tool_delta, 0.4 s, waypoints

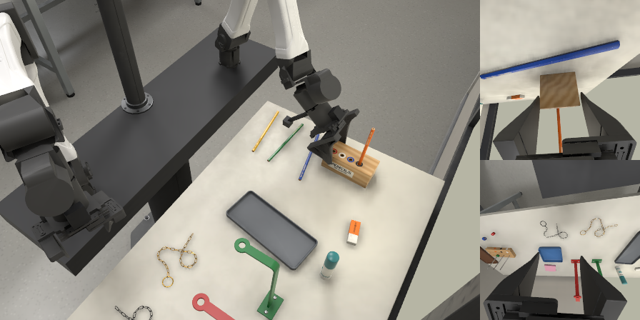R -272 630 319, 22 92 -32, 74 5 67, 75. L 255 786 654, 63 64 -45, 58 -1 81, 75. Camera 829, 0 78 62, 100 -1 0

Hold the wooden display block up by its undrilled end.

L494500522499500499487
